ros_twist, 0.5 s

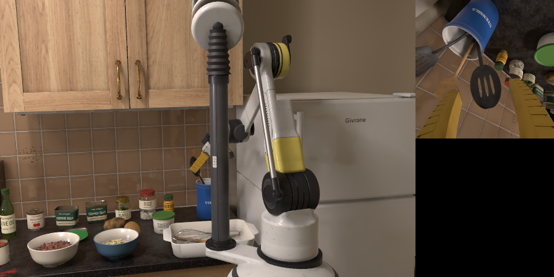R 412 569 272, 30 72 -63, -87 -6 -48, 82. Camera -989 -427 625, 82 55 -15, 56 -83 -2

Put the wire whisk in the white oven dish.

twist: {linear: {x: 0.011, y: 0.033, z: -0.029}, angular: {x: 0.00, y: -0.02, z: 0.02}}
gripper: {position: 0.082}
